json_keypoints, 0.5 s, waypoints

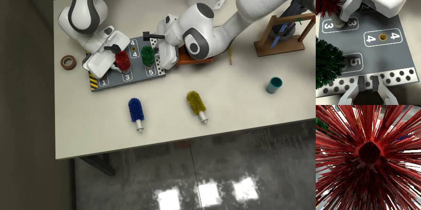R 557 -360 55, -13 84 -53, 99 16 1, 17. L 415 -309 41, 45 -42 -79, -68 -73 0, 14. Camera 826 150 1013, -23 -29 -93, -68 73 -6
{"right": {"points": [573.5, -460.6, 119.0, 539.1, -363.3, 55.0, 575.8, -357.3, 55.3]}, "left": {"points": [361.0, -258.6, 135.4, 403.6, -321.9, 41.2, 427.0, -296.8, 41.1]}}

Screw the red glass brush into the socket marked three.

{"right": {"points": [516.4, -453.9, 120.3, 526.0, -349.6, 56.0, 576.1, -367.7, 56.3]}, "left": {"points": [361.0, -258.3, 128.8, 403.4, -321.0, 34.1, 426.8, -295.8, 34.2]}}
